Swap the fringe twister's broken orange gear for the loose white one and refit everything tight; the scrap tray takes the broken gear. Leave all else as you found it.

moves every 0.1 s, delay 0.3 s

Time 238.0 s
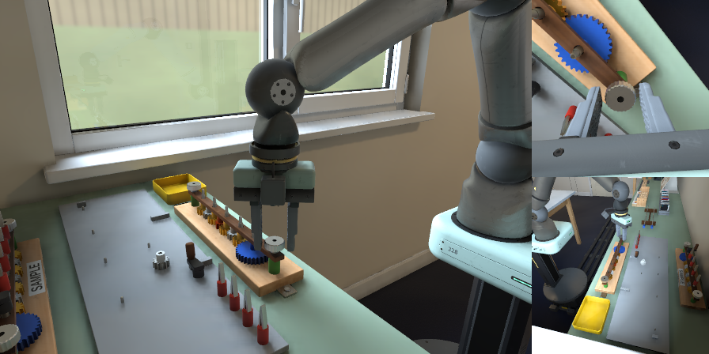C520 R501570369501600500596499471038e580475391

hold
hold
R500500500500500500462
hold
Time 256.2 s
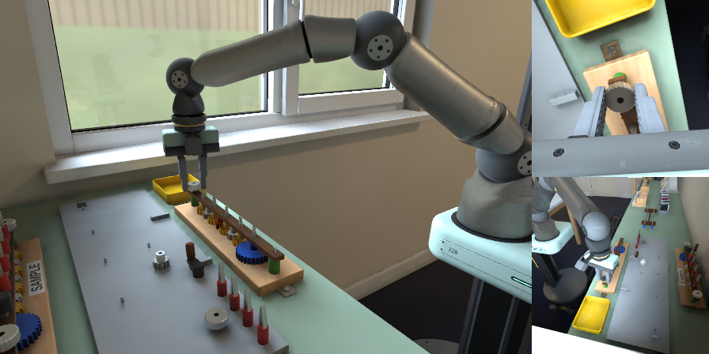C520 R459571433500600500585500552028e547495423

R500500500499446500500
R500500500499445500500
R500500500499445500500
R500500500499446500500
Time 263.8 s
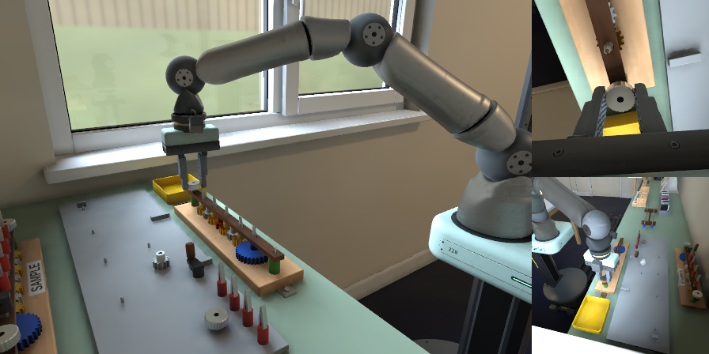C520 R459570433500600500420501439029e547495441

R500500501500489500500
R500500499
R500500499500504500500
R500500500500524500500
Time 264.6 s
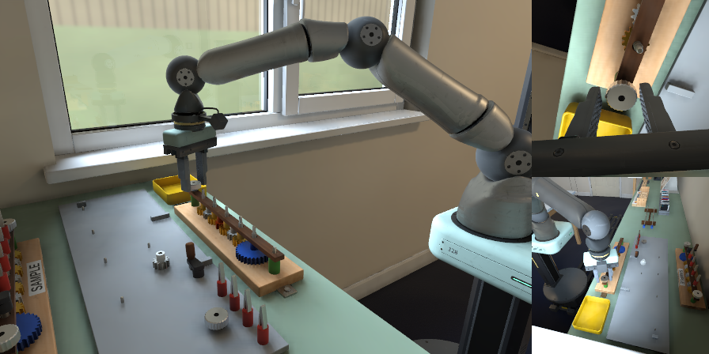C520 R459570433500600500430501429039e547496442

R500500500501554500500
R500500499500554500500
R500500500500555500500
R500500500500555500500
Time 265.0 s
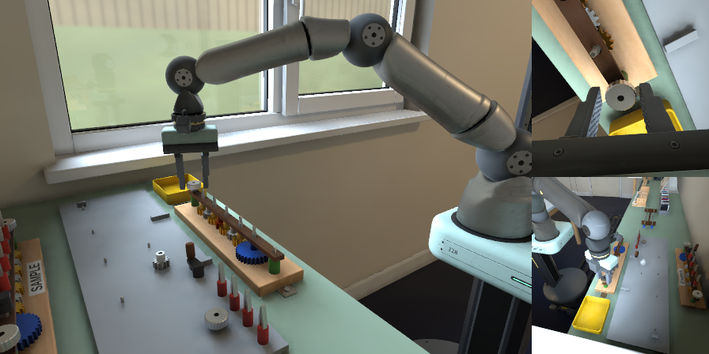C520 R459570433501600501400501504039e547495437

R500500500501554500500
R500500500501554500500
R500501500500554500500
R500501501500554500500
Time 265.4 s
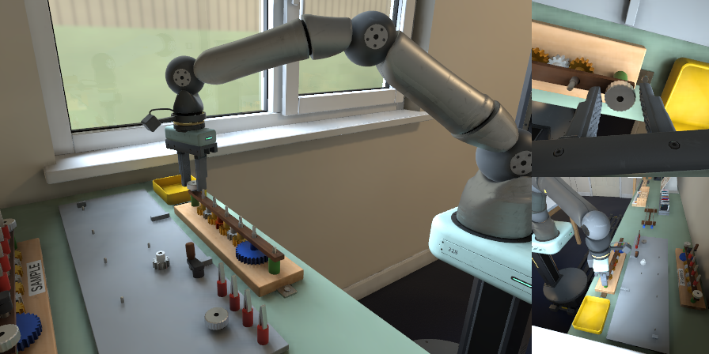C520 R459570433501600500436500577039e547494433

R500500500500555500500
R500500499501555500500
R500500500501554500500
R500500500500554500500
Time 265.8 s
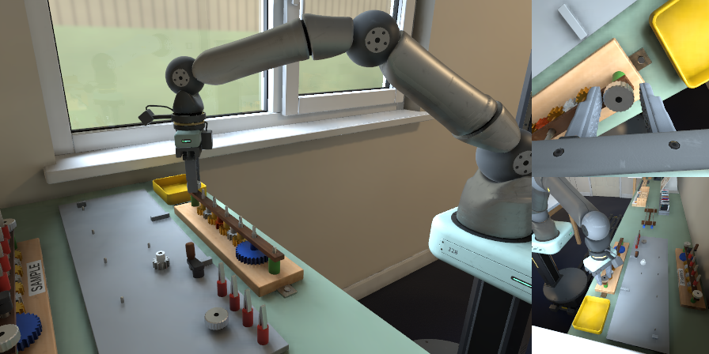C520 R459571433501600500514500599039e547495428

R500500500500554500500
R500500500500554500500
R500500500500555500500
R500500500501555500500
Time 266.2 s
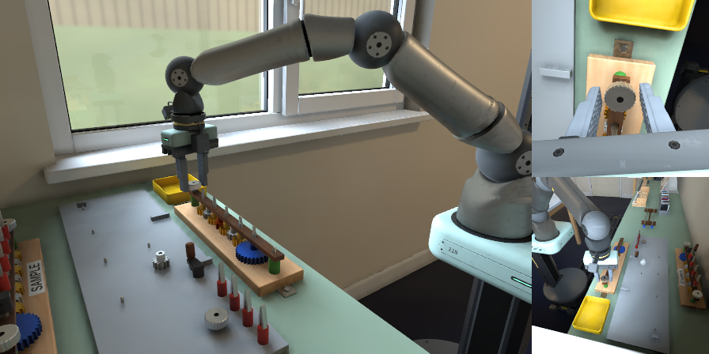C520 R459570433501600500583499556039e547495423

R500501500501554500500
R500501500500554500500
R500500500500551500500
R500500499501531500500
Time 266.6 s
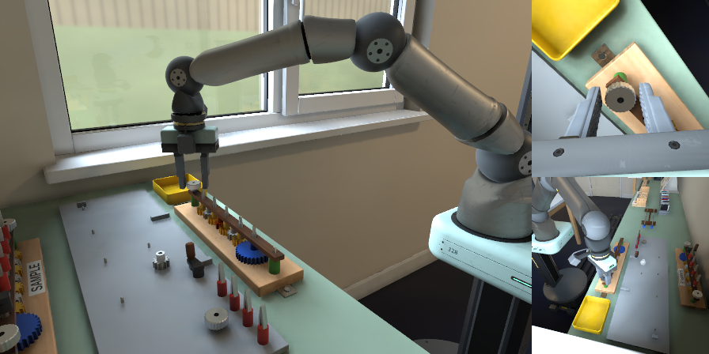C520 R459571433501600500597499476039e546497419

R500500500501511501500
hold
hold
R500500500500499500462
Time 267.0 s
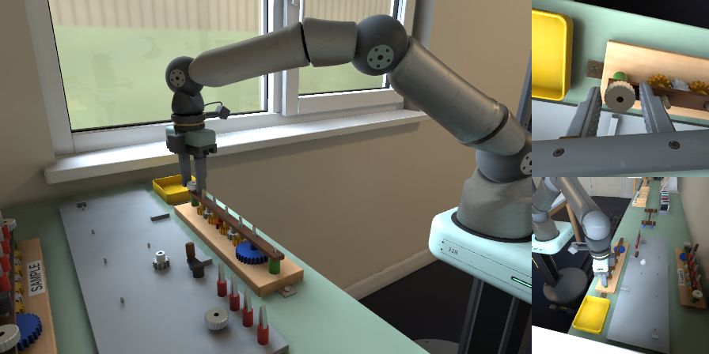C520 R459571433500600500574500433039e546497416

hold
hold
hold
R500500500500496500500
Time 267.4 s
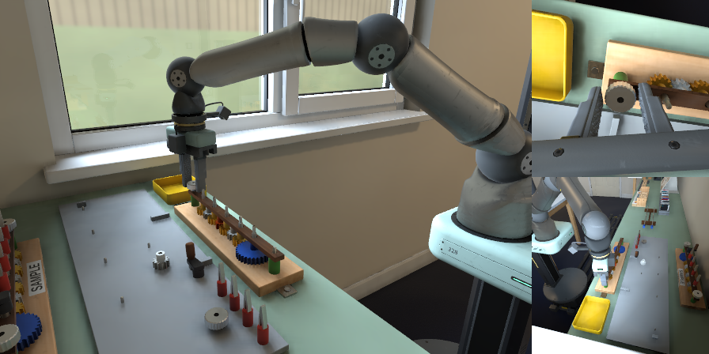C520 R459571433500600500575500433029e546497416

R500500500500477499500
R500500500500456499500
R500500500500447499500
R500500501500446499500
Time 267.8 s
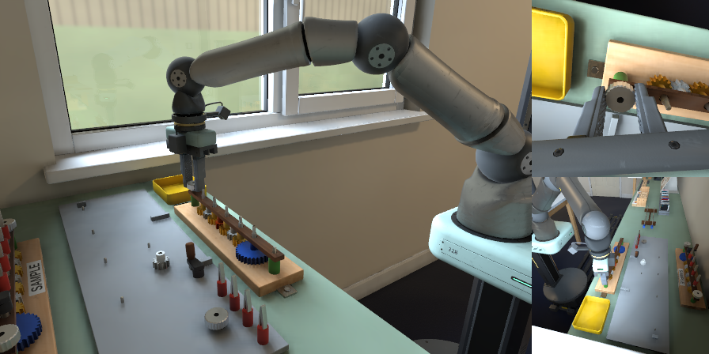C520 R459571433500600500584500445029e546497416

R500499501500446499500
R500499501500445499500
R500499500500445499500
R500499501500445499500
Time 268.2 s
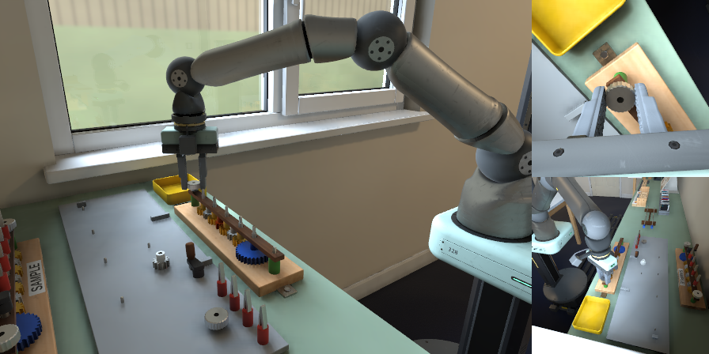C520 R459571433500600501597500524029e547495421

R500499501500446499500
R500499501501446499500
R500499501501445500500
R500499501501445500500
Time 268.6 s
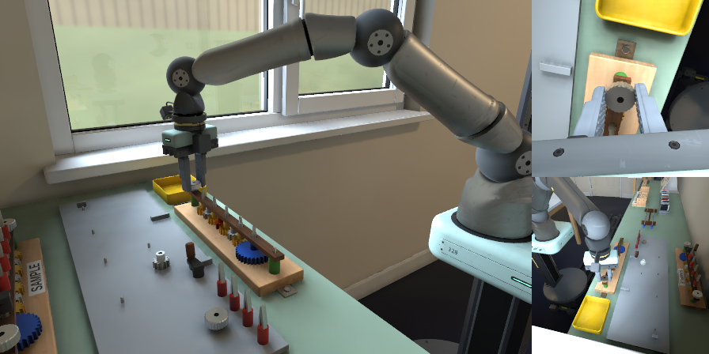C520 R459571433500600500548500588029e547494426

R500499501501446500500
R500499501501446500500
R500499501501445500500
R500499501501446500500
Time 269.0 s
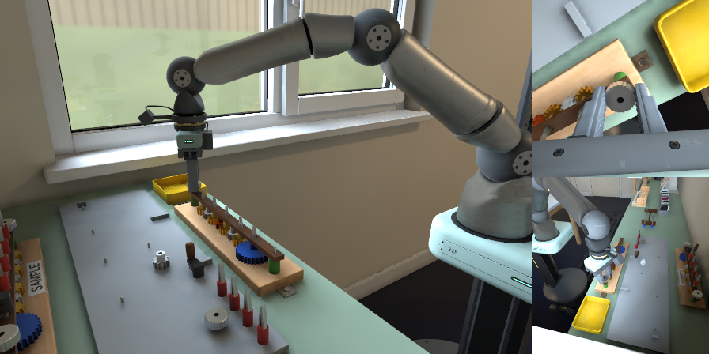C520 R459571433500600500467500594029e548494431

R500499501501446500500
R500499501501445500500
R500499501500445500500
R500499501500446500500
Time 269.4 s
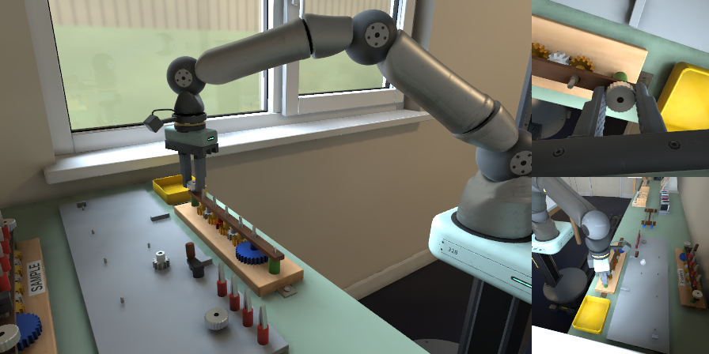C520 R459571433500600500408500539029e548494435

R500499500500446500500
R500499500500445500500
R500499500500445500500
R500499501500450500510
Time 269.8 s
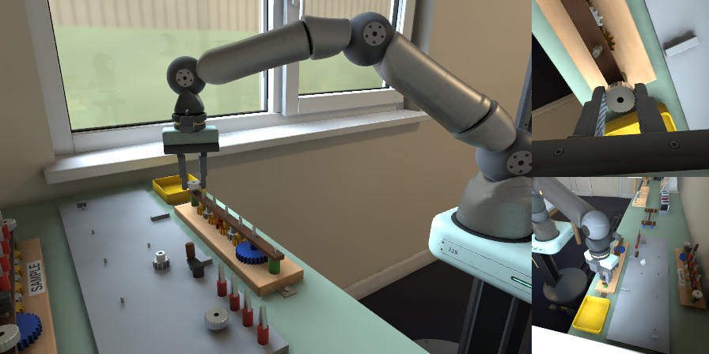C520 R459571433500600500409500458029e548495440

R500499501500469500500
R500499500500489500500
R500501498
R500501499500504500500
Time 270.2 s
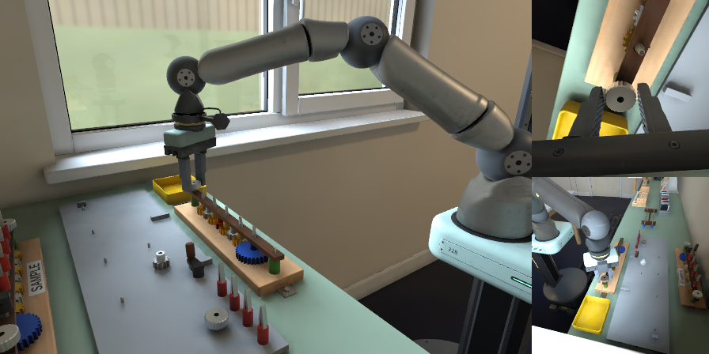C520 R459570433500600500457500410039e547496444

R500501500500523500500
R500500499500544500500
R500500500500553500500
R500500500500554500500
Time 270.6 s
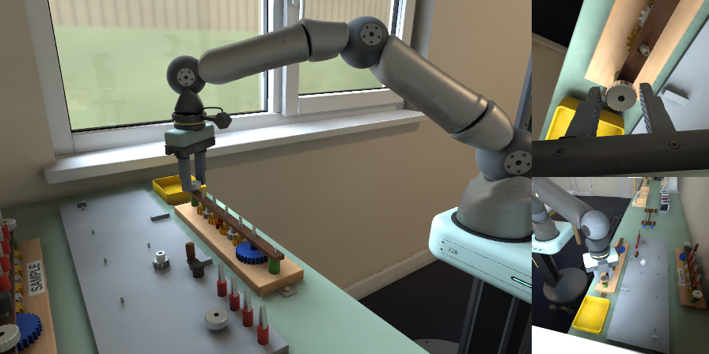C520 R459570433500600500445500417039e547496443

R500500500500555500500
R500499500500555500500
R500500500500554500500
R500500501501554500500
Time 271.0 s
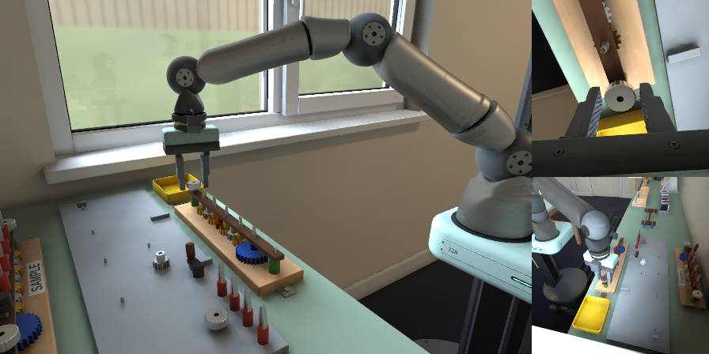C520 R459570433500600500401500484039e548494438

R500500500501554500500
R500500500500555501500
R500500500500555501500
R500500500500554500500
